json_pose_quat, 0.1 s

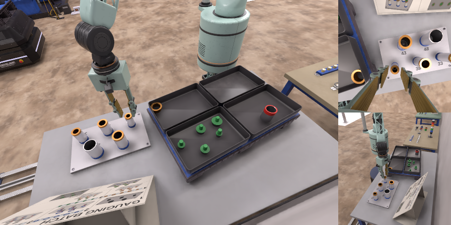R -718 -396 124, 0 0 -100, -95 33 0, 48. Base. Camera -647 -920 666, 16 62 -77, 94 -32 -7
{"arm": {"position": [-0.718, -0.396, 0.124], "rotation": [0.001, 0.580, -0.814, 0.002], "gripper": 0.048}, "base": [0.000, 0.000, 0.000]}

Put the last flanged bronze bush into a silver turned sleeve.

{"arm": {"position": [-0.702, -0.397, 0.152], "rotation": [0.000, 0.602, -0.799, 0.000], "gripper": 0.068}}
